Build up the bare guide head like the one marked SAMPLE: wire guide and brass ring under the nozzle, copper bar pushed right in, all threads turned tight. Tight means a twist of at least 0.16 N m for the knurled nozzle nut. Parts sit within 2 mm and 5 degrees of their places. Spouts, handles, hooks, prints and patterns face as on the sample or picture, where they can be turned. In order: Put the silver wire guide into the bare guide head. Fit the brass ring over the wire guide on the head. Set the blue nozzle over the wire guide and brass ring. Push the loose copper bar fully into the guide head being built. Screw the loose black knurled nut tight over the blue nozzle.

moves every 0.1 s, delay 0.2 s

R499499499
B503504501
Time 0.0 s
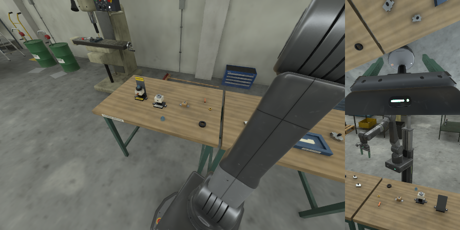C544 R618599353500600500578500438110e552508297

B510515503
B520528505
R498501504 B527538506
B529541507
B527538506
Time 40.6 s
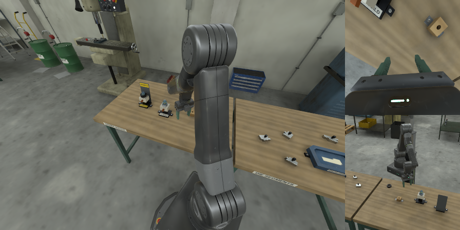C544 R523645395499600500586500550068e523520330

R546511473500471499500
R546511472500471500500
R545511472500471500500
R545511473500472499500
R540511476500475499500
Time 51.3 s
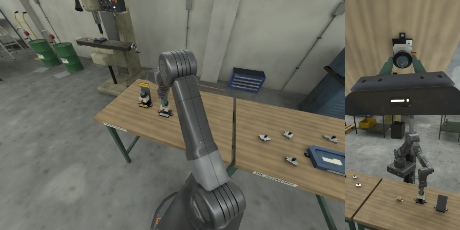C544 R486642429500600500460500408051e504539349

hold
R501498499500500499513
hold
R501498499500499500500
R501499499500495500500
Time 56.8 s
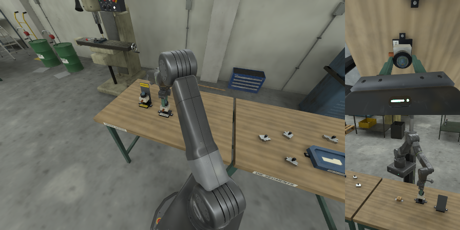C544 R486642429500600500546500589051e504539349

R501498500500554500500
R501498500500554500500
R501498500500555500500
R501498500500555500500
R501498500500554500500
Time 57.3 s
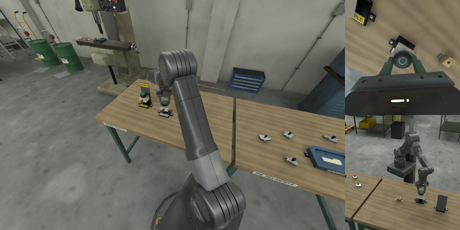C544 R486642429500600500600500509051e504539349

R501498500500554500500
R501498500500555500500
R501498500500555500500
R501498500500555500500
R501498500500555500500
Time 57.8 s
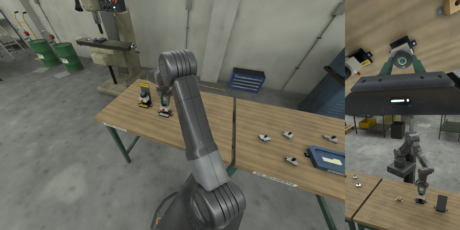C544 R486642429500600500561500421051e504539349

R501498500500554499500
R501498500500554499500
R501498500500551500500
R501498500500533500500
hold
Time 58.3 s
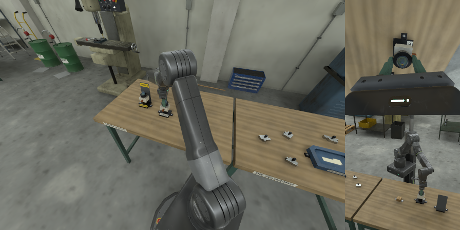C544 R486642429500600500468500405051e504539349

hold
hold
R501498500500500500513
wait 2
R501498500500496500500
R500498499500477500500
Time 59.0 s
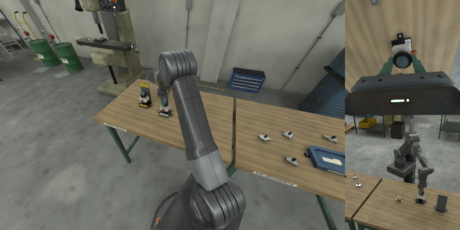C544 R486642429500600500458500409064e504539349

R500499498500457500500
R500499498500448500500
R500499499500446500500
R500499499500446500500
R501499499500446500500
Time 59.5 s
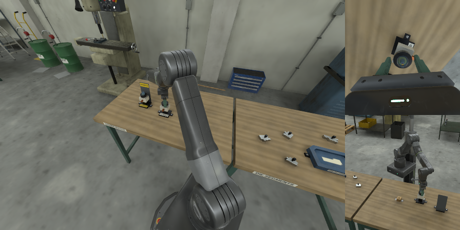C544 R486642429500600500529500404064e504539349

R501499499500446500500
R500499499500447500500
R500499499500447500500
R500499499500446500500
R501499499500446500500
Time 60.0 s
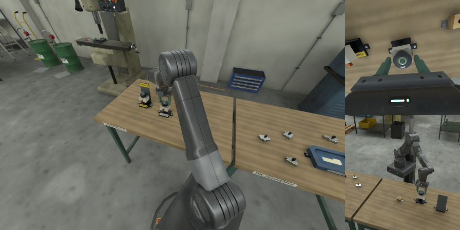C544 R486642429500600500596500473064e504539349

R501499499500446500500
R501499499500446500500
R500499498500446500500
R500499498500446500500
R500499499500446500500
